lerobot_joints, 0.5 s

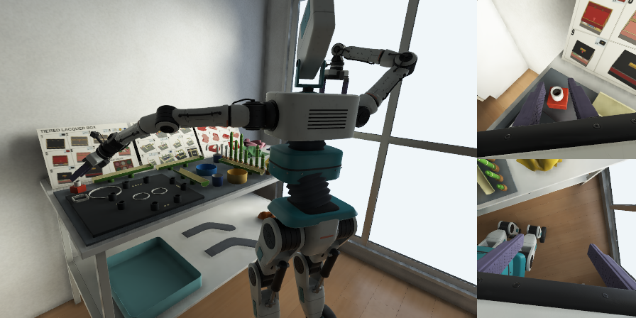R joints 6 133 26 107 -38 102 -149, 300 -323 1225, 0 0 -100, 0 -100 0, 128. L joints 84 72 -124 37 -106 27 63, 427 913 886, 29 71 -64, 93 -38 0, 46. Torso joints 365. Base. Camera -771 600 1285, 90 -34 -28, -34 -94 3
{"right_j1.pos": 6.2, "right_j2.pos": 133.0, "right_j3.pos": 26.4, "right_j4.pos": 107.2, "right_j5.pos": -38.1, "right_j6.pos": 101.5, "right_j7.pos": -148.8, "right_grip.pos": 100, "left_j1.pos": 83.7, "left_j2.pos": 72.4, "left_j3.pos": -123.9, "left_j4.pos": 37.2, "left_j5.pos": -105.8, "left_j6.pos": 26.7, "left_j7.pos": 62.6, "left_grip.pos": 36, "t1.pos": 364.8, "forward.pos": 0.0, "left.pos": 0.0, "turn_left.pos": 0.0}

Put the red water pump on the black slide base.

{"right_j1.pos": 6.2, "right_j2.pos": 133.0, "right_j3.pos": 26.4, "right_j4.pos": 107.2, "right_j5.pos": -38.1, "right_j6.pos": 101.5, "right_j7.pos": -148.8, "right_grip.pos": 100, "left_j1.pos": 77.1, "left_j2.pos": 69.3, "left_j3.pos": -123.6, "left_j4.pos": 32.9, "left_j5.pos": -102.4, "left_j6.pos": 23.7, "left_j7.pos": 64.4, "left_grip.pos": 36, "t1.pos": 364.8, "forward.pos": 0.0, "left.pos": 0.0, "turn_left.pos": 0.0}
